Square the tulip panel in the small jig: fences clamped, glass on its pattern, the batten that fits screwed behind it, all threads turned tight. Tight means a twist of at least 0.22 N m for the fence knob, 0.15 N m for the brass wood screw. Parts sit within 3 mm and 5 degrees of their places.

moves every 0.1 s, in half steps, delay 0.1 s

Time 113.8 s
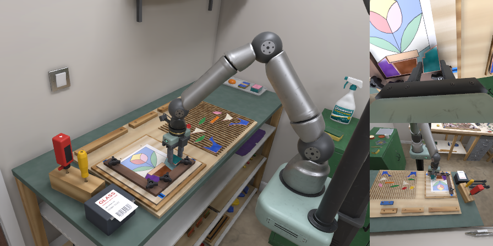C530 R503677471500600500566499575047e570557474

hold
R500510502e497506510
R500520502
R500520502
R500514500500500500510
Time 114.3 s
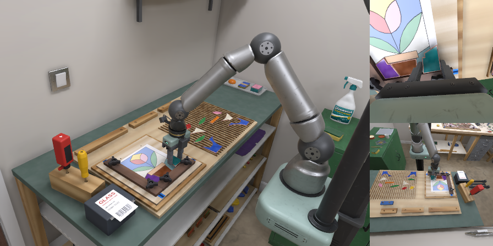C530 R503679472500600500566500575047e569558476

R500508500500500500507
hold
hold
R500500500
R500492500
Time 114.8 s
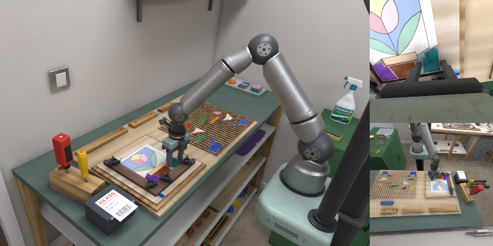C530 R503681472500600500566500575054e568559476

R500484500
hold
R498500502
hold
R500500500500500500460
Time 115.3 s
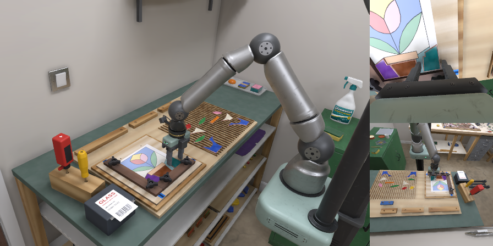C530 R503679472500600500566500575054e569559476

R502500500500500500460
R500500500500500500460
R500500500500500500482
hold
hold
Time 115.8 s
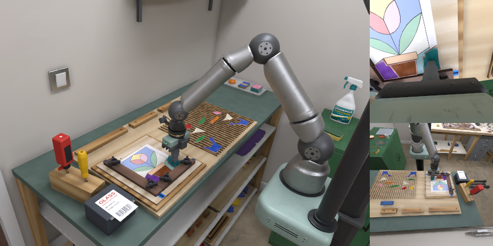C530 R503679472500600500566500575000e569559476

R500504500
R500510500
R500512498
R498508496
R495508490
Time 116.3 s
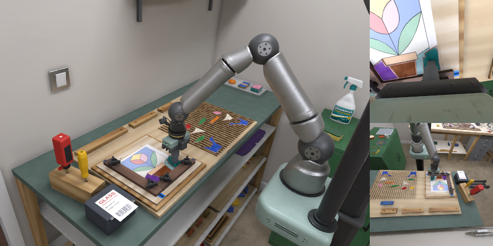C530 R503680472500600500566500575000e568559476

R492508483
R492508479
R492508479
R494508484
hold
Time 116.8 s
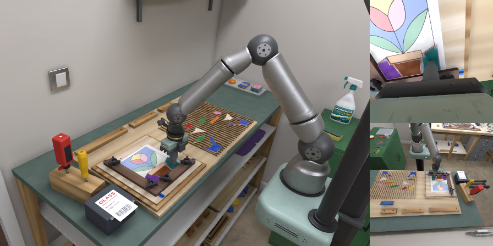C530 R502680468500600501566499575000e567559474

hold
hold
R502474500
R507444509498504500530
R523442546500518500500
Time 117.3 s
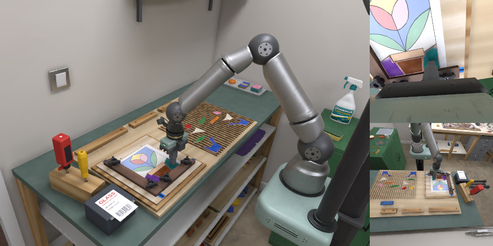C530 R502676468500600500566500575000e568558473

R543464586500534500500
R553486605500540500500
R557498611500542500500
R556502613500544500500e536494535
R556502615500544500500
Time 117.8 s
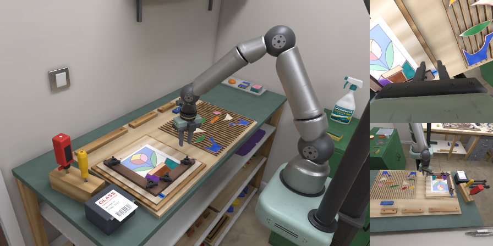C530 R514670493500600500588500548030e580552477

R558502613500544500500
R558502613500544500500
R558504613500544500500
R558504613502544500500
R556502613502544500500
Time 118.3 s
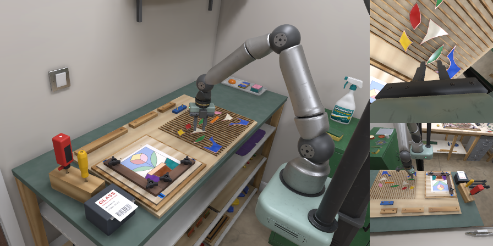C530 R530671525500600500600500507030e588552487

R556502613500544500500e519520544
R556504613500542500500e517524549
R558504613500542500500e513526547
R555502611502544500500e511528545
R555506605502542500500
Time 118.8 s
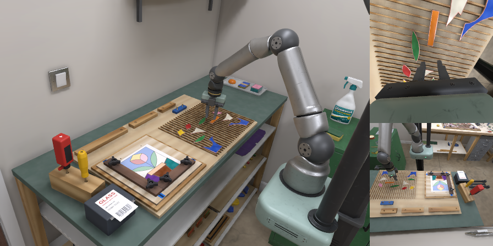C530 R546671556500600500594500466030e592558499

R542522580500530500500
R523536550500518500500
R510526523
R503508506502502500500
hold
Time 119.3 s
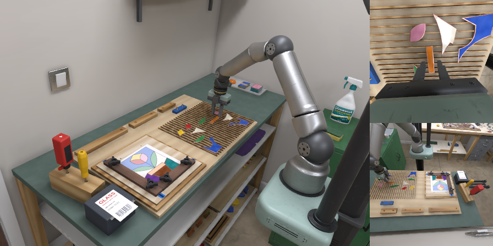C530 R554677572500600500585500447030e593566509

hold
R498514498
R496528498
R496534498
R496528498500502500500
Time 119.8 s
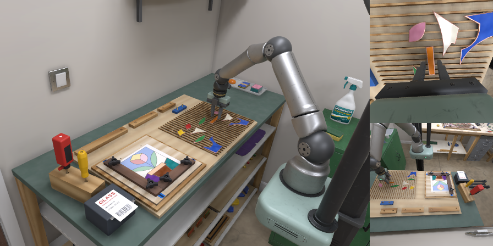C530 R554681572500600500585500447030e592567510

R498516498
R500508500
hold
hold
R500500500500500500470
hold
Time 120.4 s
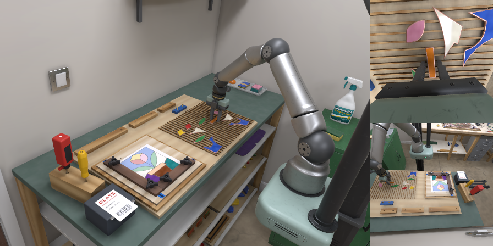C530 R553684572500600500584500446030e591569511

hold
hold
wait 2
R498466498
R493436489
R471438455
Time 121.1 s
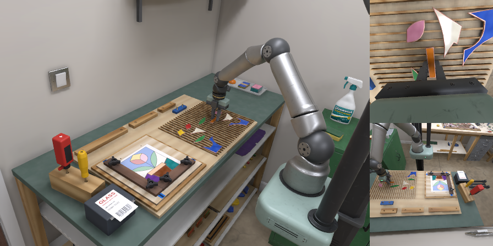C530 R553681572500600500584500446018e591568510

R448460419
R436480400
R433492394500502500500e477474450
R431498392e477480454
R431498392498502500500
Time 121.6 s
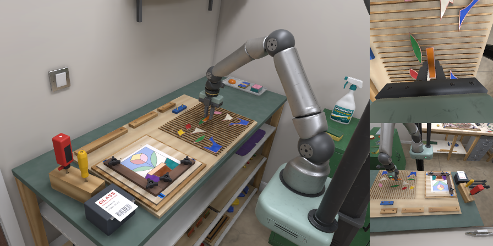C530 R539671550500600501584501446018e587558496

R431496392
R433498394
R433498392500502500500
R431498392
R431498392
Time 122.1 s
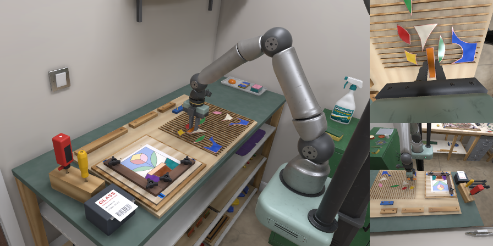C530 R520670520500600500583500444018e579554482

R431498392
R433498394500502500500e468508463
R431498394
R431498394498502500500
R431496392
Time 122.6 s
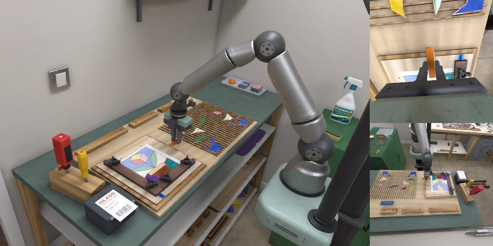C530 R499670487500600500582500443018e568557468

R433500394500502500500
R438508402
R459532436
R483548474
R495534494
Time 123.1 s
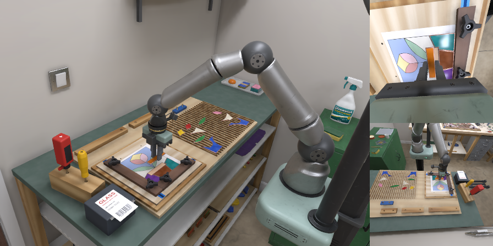C530 R485673464501600500582500442018e558562459

R498512498
hold
R500500502
hold
hold
R500510500
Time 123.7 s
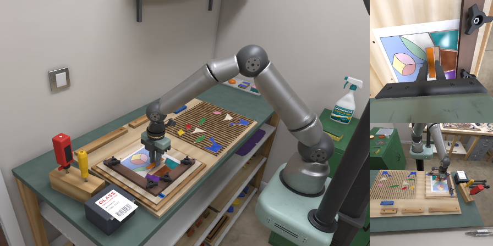C530 R484677463500600500582500442018e556564459

R500518500
R500520500
R500514500500500500510
R500506500500500500507
hold
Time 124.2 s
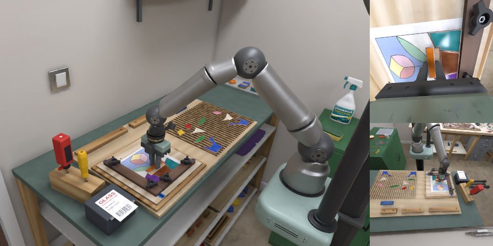C530 R484681463501600500582500442028e555566459

hold
hold
R500492500
R498484500
hold
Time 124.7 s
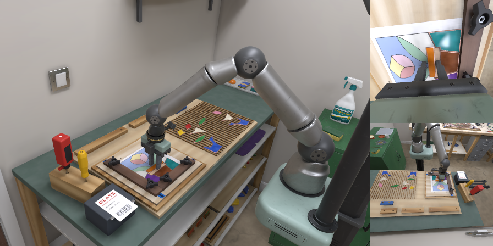C530 R484680463500600500582500442025e555566459

R498498502
R498502502
R500502502500500500475
R500500500
hold
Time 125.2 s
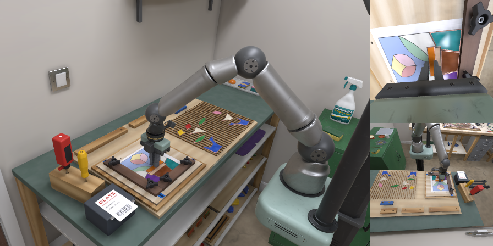C530 R484679463500600500582500442000e555566459

hold
R500504500
R500510500
R500512498
R499508494
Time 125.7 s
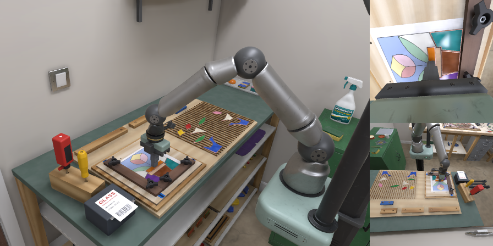C530 R484680463500600500582500442000e555566459

R503506492
R509506489
R515506486e504494504
R515506488
R514506495
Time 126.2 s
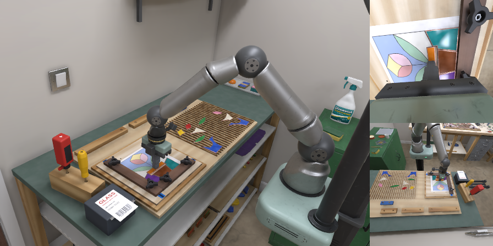C530 R485680461500600500582500442000e555565458

hold
R504506498
hold
hold
R502478500
R507450507500500500540
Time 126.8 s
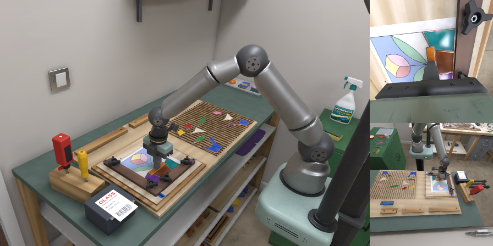C530 R487680461500600500582500442000e556564458

R522444538500508502540
R539460572500514500540
R548480594500518498535
R552496601500520500500
R553502603500522500500
